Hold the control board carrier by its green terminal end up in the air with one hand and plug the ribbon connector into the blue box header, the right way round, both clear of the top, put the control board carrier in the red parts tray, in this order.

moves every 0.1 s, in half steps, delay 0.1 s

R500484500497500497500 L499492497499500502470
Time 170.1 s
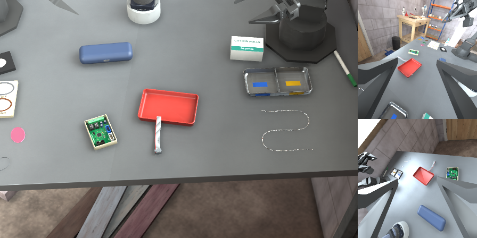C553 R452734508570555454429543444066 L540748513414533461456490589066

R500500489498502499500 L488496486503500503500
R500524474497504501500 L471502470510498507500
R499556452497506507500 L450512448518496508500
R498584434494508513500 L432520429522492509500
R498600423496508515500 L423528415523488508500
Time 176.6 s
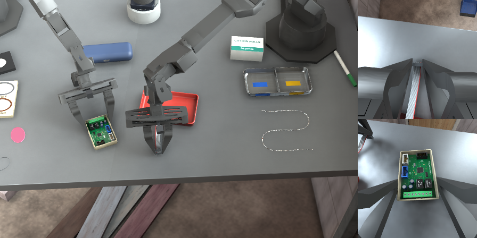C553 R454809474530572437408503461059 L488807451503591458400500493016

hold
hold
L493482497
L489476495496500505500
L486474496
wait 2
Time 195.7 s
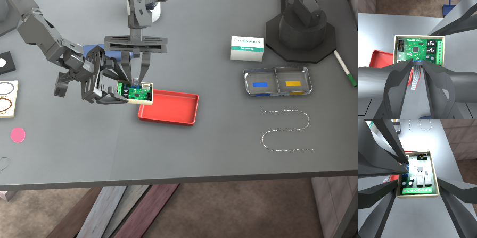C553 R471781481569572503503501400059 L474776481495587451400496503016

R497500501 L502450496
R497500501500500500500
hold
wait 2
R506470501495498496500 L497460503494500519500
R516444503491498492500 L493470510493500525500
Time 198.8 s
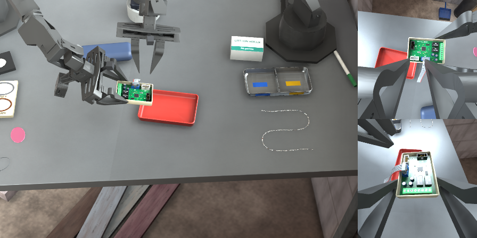C553 R471783482568573504503503400059 L482768486489586450401489502025

R599488534494508493500 L628442531497502492500
R604506541494510493500 L633456531499502493500
R597522537496512494500 L636464528499500493500
R575536528498514495500 L636472528498500495500
R551544518500512496500 L634476527498500495500
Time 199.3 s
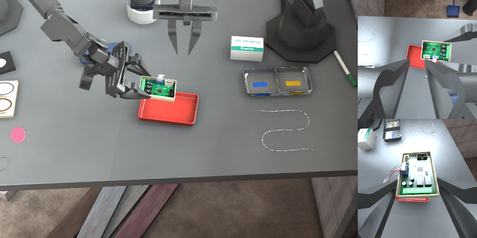C553 R486786488569572499496503400059 L506761493496587451400497504025

R530540506498510495500 L619482523
R513534499 L597488518499500497500
R508522497 L568490514
R505508498 L544492510
R505500498
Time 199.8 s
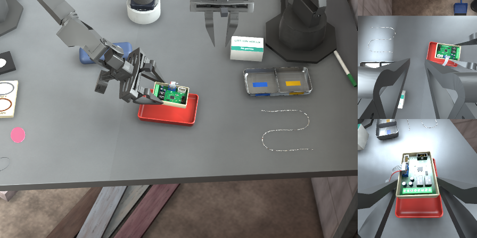C553 R493796491570571496490504401059 L528759497499587451400502504025

R504494500
hold
hold
hold
R501446494495498496500 L478488491498500504503
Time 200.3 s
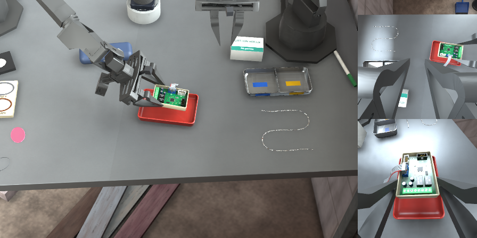C553 R493798491570571495490504401059 L530760498500587451400502504025

R495410487494496493500 L445488481499500508500
R474388480492492492500 L408490471
R453374469491490492500 L382492465499500513500
R431380457491490492500 L371496462499500513500
R419400456492490494500 L367498460498500514500
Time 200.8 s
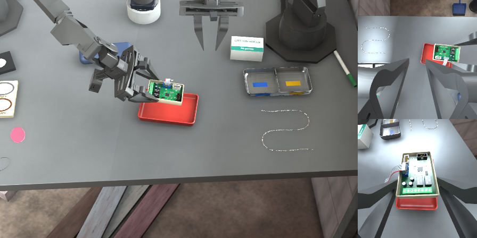C553 R488790490569572499495504400059 L518760494498588452400500504028

R420420459493492495500 L367500460498500514500
R431430468493492495500 L368502463498500514500
R449432476494492493500 L367508465500500515500
R465430481492492492500 L371514466499498517500
R478432486 L384518472499498517500
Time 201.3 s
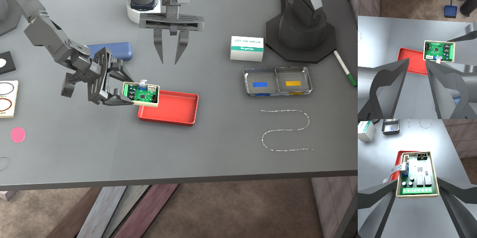C553 R473784482569573503501503400059 L493764486492588452400493503028

R488434488 L401520477499498517500
R497434492 L424518485500500515500
R502436494 L441516490499500513500
L459508493
L472500494
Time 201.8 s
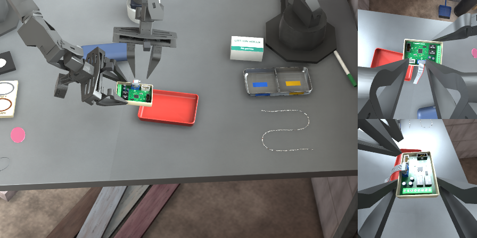C553 R470782481569573504503503400059 L477771482487587453401486501028

hold
L486486498
hold
hold
hold
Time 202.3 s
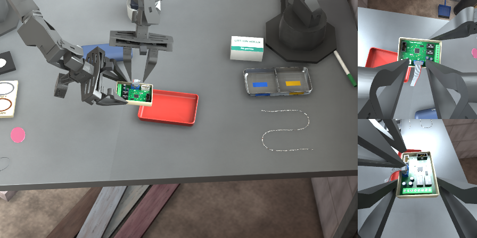C553 R470782482569573504503503400059 L476773482487587453401486501028

hold
L487488499496504505496
L484496497497504503500
L486506498
L491512501497504501500
L492504499
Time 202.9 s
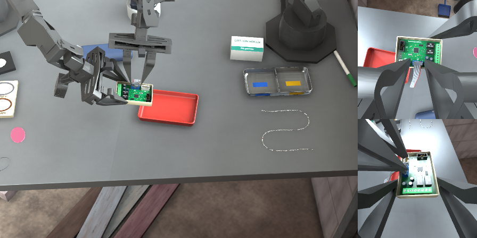C553 R470782482569573504503503400059 L475775482487587453401486502024

L496504500497502501500
hold
hold
L497494503
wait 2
L498494504500500500500
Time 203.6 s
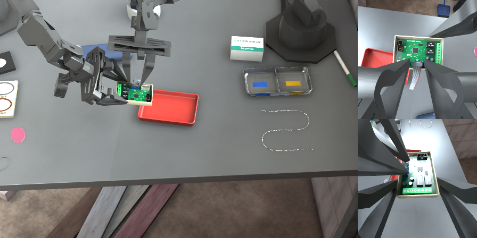C553 R470782481569573504503503400059 L474777481486587453401486503024

L500496504500500500476
hold
hold
hold
hold
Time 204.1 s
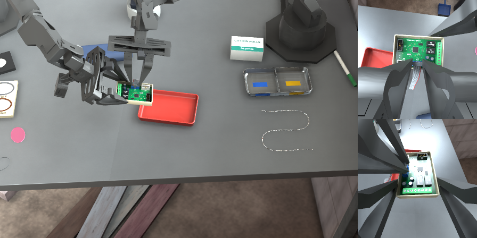C553 R471782482569573504503503400059 L474777482487587453401487503016

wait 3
R512438497 L496480505498502506500
R521430502490500489500 L490472509498504510500
R531420509488500486500 L482480516498506506500
R539412515490498483500 L478490521500506500500
R540410517 L477482523501506503500
R540410519 L476476525501506509500
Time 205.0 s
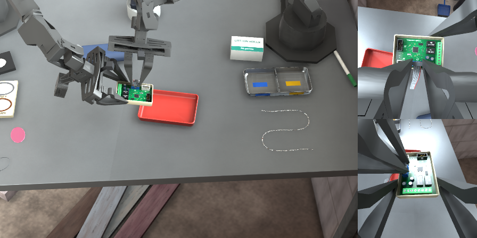C553 R471782481568573503503502400059 L474777481487587453401487504016

L476476525500506515500
L476478525500506520500
L475488528501506513500
R538420523 L475496528500506504500
R525450517496498489500 L487486520499504502500
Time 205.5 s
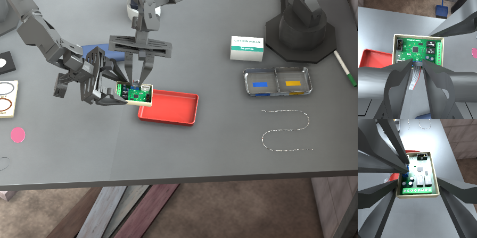C553 R470781481569573503503502400059 L474777481484586452401484504016

R509478510500500496500 L500476511497500501500
R504486506501500498500 L502474505
R502488505 L501472503
hold
hold
L500470500498500506510
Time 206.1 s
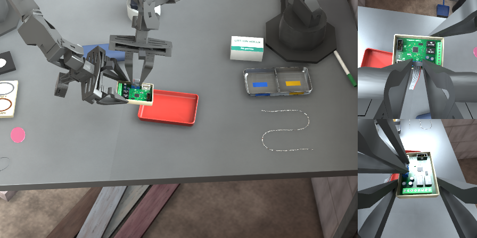C553 R471781481569572504503503400059 L475777481485587453401485504016

L500470500498500506509
hold
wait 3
R500486500 L502458505
R498490499498500499500 L510444511
L534420523498500504500
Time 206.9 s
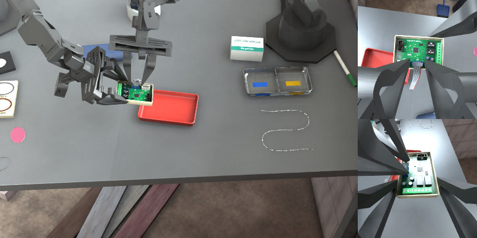C553 R471782482569573504503503400059 L475777482486587453401486504025

R503486499 L559398534497502501500
R523482503497502497500 L588396538497502497500
R547478512496506494500 L610408537496502494500
R577482522496508494500 L622426535497502492500
R597488533496508494500 L629442534497502492500
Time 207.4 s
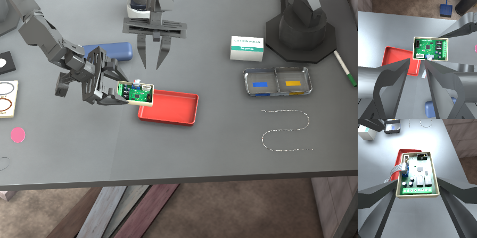C553 R472783482568573503501504400059 L487766487489588453401490504025

R603504538496510494500 L633454531499500493500
R595520537496512494500 L635464530499500493500
R573534527498514495500 L633472529499500493500
R551542518498514495500 L629478529498500495500
R530538506 L615484526498500495500
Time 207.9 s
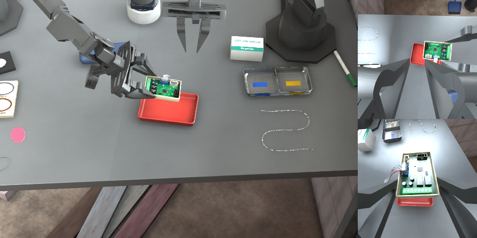C553 R489788490569572499494504400059 L512760494496589454400498505025

R515534500 L596488520
R507522499 L568490514
R505508498 L546490509
R505498498 L526490505499500502500
R507494499
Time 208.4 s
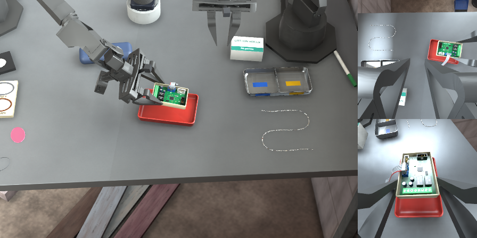C553 R492796491570572496490504401059 L529760498499589454400501505025

R505492498499502497500
hold
R506486501
hold
hold
R499474497496500494500
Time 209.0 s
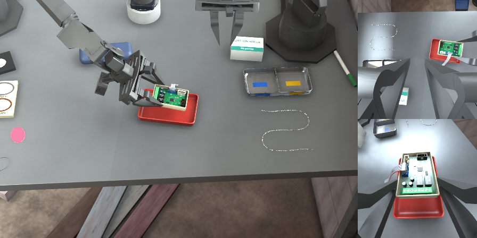C553 R493797491570572495489504401059 L530760498499589454400502506025

R493468497494502493500
R488490497495502496500
R486510496498504499500
R489516495
R493520497
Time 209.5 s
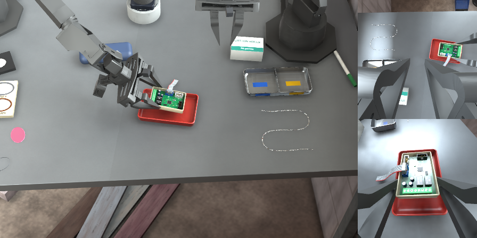C553 R491801492569572495489504401059 L530760498499589454400502506025

R495528496
R497530497
R500526496
R500520496
R498520495
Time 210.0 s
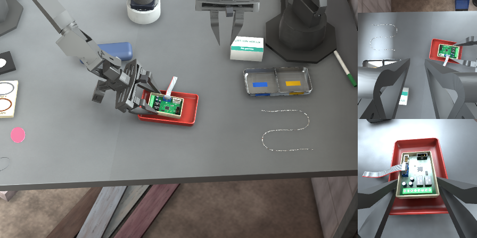C553 R490807492569572494488504401059 L530760498499589454400502506025

R498514495
hold
R497508497
hold
hold
R497508497499500502510
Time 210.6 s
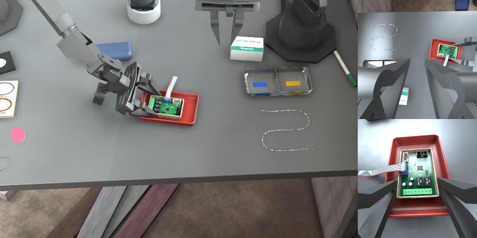C553 R490809492570571494488504401059 L530760498499589454400502506025

hold
hold
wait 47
R497490497498500499500
R502458494497500497500
R498426495495500496500
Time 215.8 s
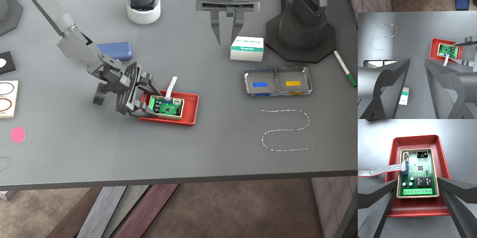C553 R490809492570571494488503401061 L530760498499589454400502506025

R490396498
R479368498495500496500
R468350497
R458352497
R448356499
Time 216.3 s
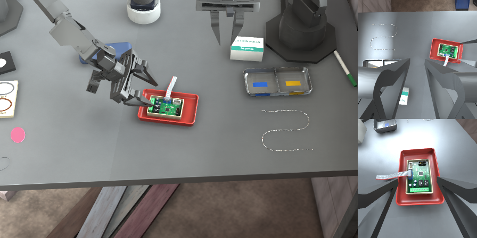C553 R486796492569572495488504401066 L530760498499589454400502506025

R447370501
R452386501
R464412502
R478434501495500496500
hold
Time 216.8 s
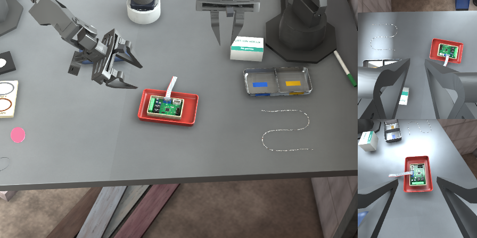C553 R477780493569572494488504401066 L530760498499589454400502506025

hold
hold
hold
hold
hold
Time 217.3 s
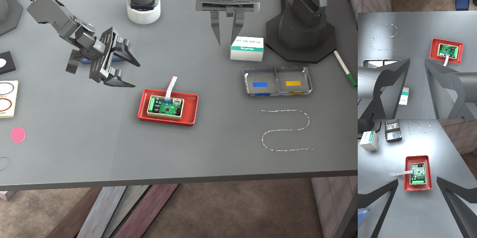C553 R476779493569573495488504401066 L530760498499589454400502506025

hold
hold
hold
